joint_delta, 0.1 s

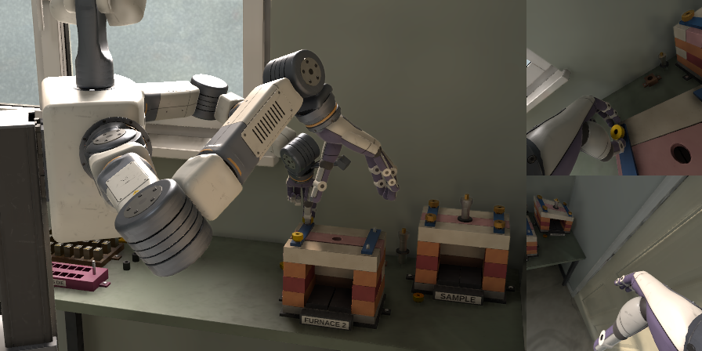R joints 108 89 -74 125 -92 88 -145, 420 -381 491, 0 0 -100, 100 0 0, 96, tips 15 -12 123, 21 106 124, 4 106 125, -13 107 122, -28 104 102. L joints 85 38 -103 98 55 -99 131, 568 250 209, 1 0 -100, -38 -93 0, 29, tips 15 -25 124, 24 -69 125, 7 -69 125, -10 -40 66, -21 -39 60. Torso joints 819. Base. Camera -41 -1502 896, 26 92 -30, 96 -27 0

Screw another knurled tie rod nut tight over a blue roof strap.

R500501500501500499500500t500500500 L491427520359641403709499t500500500m500500500r500500500l501500500
